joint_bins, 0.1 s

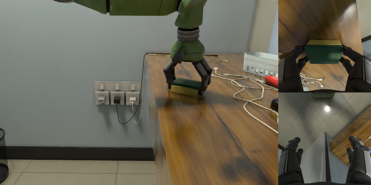R joints -20 71 29 10 123 144 53, 661 17 296, 0 0 -100, 0 100 0, 126, tips 18 -74 147, 18 74 147, -18 74 147, -18 -74 147. L joints 55 41 27 23 140 99 109, 407 728 22, -5 20 -98, -97 -24 0, 80, tips 18 47 146, 18 -49 146, -18 -48 146, -18 47 147. Torso joints 634. Camera 773 138 246, -65 67 -35, 71 70 2

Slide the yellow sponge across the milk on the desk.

128 128 128 128 128 128 128 255 128 128 128 128 128 128 128 128 128 128 128 128 132 130 126 127 129 126 125 130 128 128 128 128 128 128 128 128 128 128 128 128 128
